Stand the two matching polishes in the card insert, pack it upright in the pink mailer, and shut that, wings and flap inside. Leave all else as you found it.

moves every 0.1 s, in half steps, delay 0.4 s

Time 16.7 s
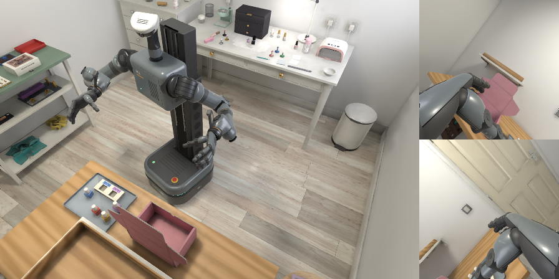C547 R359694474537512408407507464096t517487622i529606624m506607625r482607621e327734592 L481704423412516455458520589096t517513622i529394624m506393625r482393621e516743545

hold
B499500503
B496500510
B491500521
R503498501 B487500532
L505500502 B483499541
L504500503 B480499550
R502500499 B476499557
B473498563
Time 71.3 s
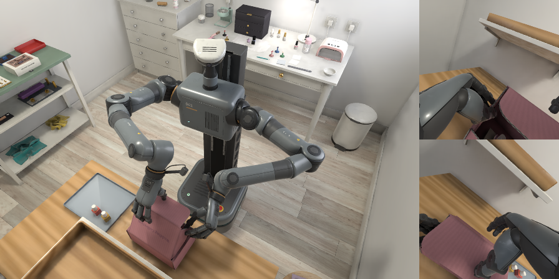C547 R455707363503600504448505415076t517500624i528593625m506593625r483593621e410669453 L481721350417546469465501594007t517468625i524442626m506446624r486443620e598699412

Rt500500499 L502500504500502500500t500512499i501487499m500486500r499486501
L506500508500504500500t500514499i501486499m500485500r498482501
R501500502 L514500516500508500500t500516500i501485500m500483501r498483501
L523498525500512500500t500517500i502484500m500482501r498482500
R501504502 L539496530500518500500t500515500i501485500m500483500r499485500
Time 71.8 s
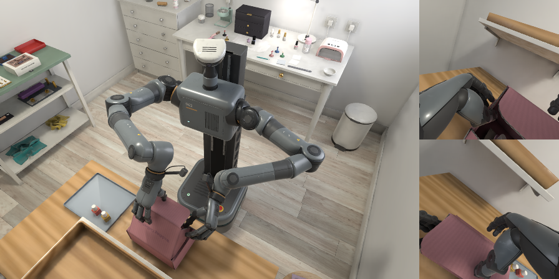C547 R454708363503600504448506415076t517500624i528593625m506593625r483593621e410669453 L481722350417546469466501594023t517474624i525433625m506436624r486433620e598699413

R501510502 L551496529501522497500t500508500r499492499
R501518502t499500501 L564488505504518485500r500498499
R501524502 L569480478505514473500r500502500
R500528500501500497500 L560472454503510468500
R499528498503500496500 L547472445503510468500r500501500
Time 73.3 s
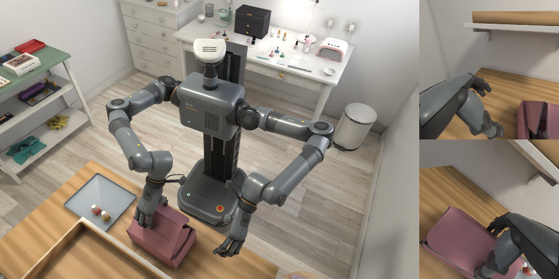C547 R454718363506599509448510415075t517501624i528592625m506593624r484589621e409674452 L506713340438578495494501600076t516499624i528407625m506407624r483407621e605679422

R501510502497500504500
R501518502490500507500
R502522504485500509500
R503522505480500514500r500499500
R503520505478500515500
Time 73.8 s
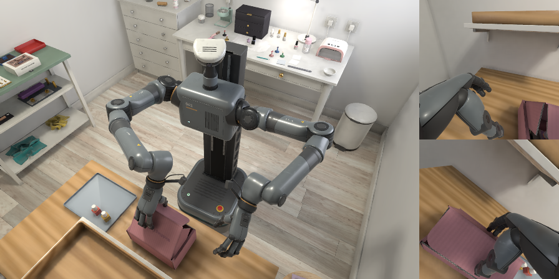C547 R454718363505600507448509415073t517502624i528591625m506592624r484589621e409674452 L506713340438578495494502600076t516499624i528407625m506407624r483407621e605679423

R503518505478500515500t500505500i500497500m500498500
R503516505477500513500r500499500
R502516504477500513500i500497500
R502516504479500512500t500504500i500496500m500498500
R503516505484500512500t500504500m500498500r500499500
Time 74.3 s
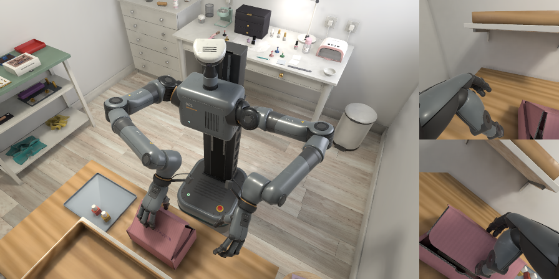C547 R455722364493599489449487415069t516504624i527589625m506590624r484588621e406673454 L507713340438578495494502600076t516499624i528407625m506407624r483407621e605679423

R503516505485500511500t500504500i500496500m500498500
R505518506485500509500t499504500i500495500m500497500
R503518507486500509500t499504500r500499500
R503518507488500508500t500505500i500495500m500497500
R504512505492500506500i500495500
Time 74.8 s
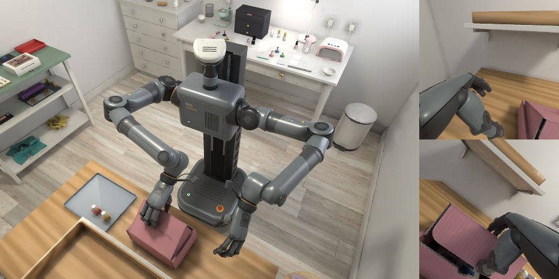C547 R455726365483594472451467419064t516507624i527587625m506588624r484587621e406672455 L507713340438578495494502600076t516499624i528407625m506407624r483407621e605679423

Rt500504500i500495500r500499500
R501504502i500495500
Ri500495500
R501502502502500499500i500496500m500498500
R501500502512502492500t500501500i500498500m500499500
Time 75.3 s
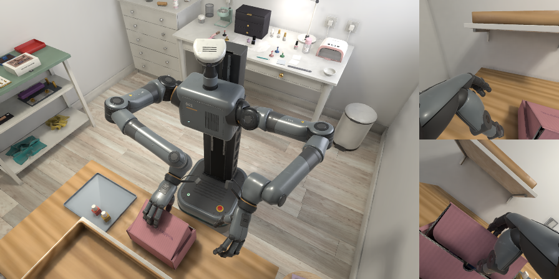C547 R456729365478590463453457423062t516508624i527587625m506587624r484586621e407673454 L506713340438578495494502600076t516499624i528407625m506407624r483407621e605679423

R503498505524502484500t500499500i500501500m500501500r500501500
R503500507525500484500t500499500m500501500
R506502508521500488500t500499500i500501500m500501500r500502500
R506506508521500488500t500498500i500501500m500501500r500503500
R506508508520500486500t500495500i500503500m500503500r500505500
R506514508519500489500t501495500i500503500r500505500
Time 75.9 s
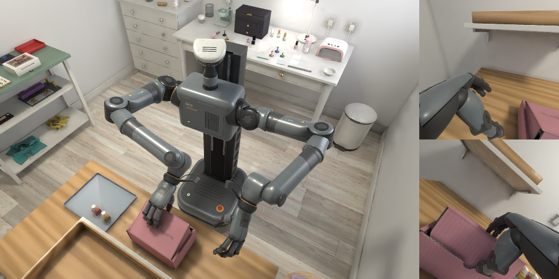C547 R457728367485596475450470419067t516506624i527589625m506590624r484587621e406673455 L506713340438578495494502600076t516499624i528407625m506407624r483407621e605679423

R505520506514500491500i500502500
R503522505508500494500i500501500
R502522504m500498501
R501518502i500499500
R501516502m500497501
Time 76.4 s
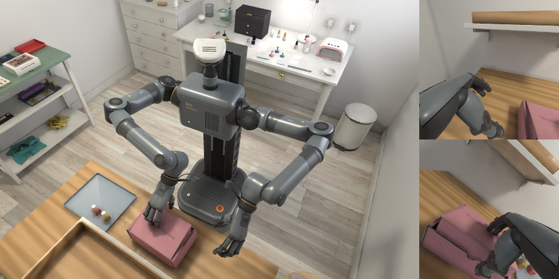C547 R458731369494599490447488416077t516501624i528594625m506595624r483593621e406675454 L506713340438578495494502600076t516499624i528407625m506407624r483407621e605679423

Rm500497501
Rm500496500
hold
Rm500495500
hold
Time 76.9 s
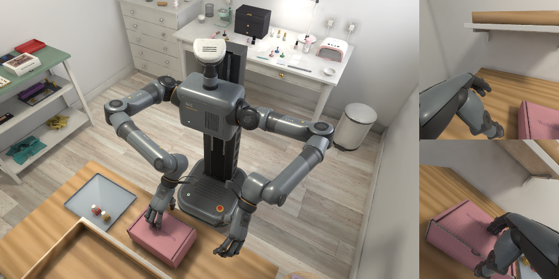C547 R458734370495599491447489416077t517501624i528593625m506596625r483593621e406677454 L506713340438578495494502600076t516499624i528407625m506407624r483407621e605679423

R504492503m500495501
R503476505m500494501
R497448517496496502500m500498500
R490428531487490506500m500502500
R486428544480486509500
R478442552475484512500
R477454555473482513500
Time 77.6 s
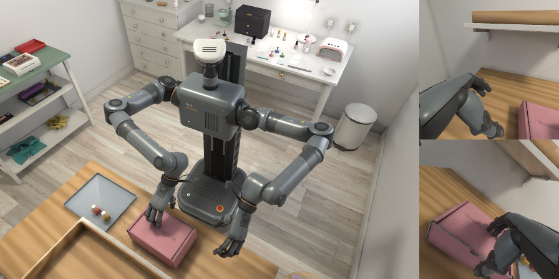C547 R458729371494599490448489415074t517501624i528593625m506590625r483593621e405674455 L507714340438578495494501600076t516499624i528407625m506407624r483407621e605679423

R475458554473482513500
R476458551475484512500
R477460550476484511500
R485470538482488509500
R489482523489492505500
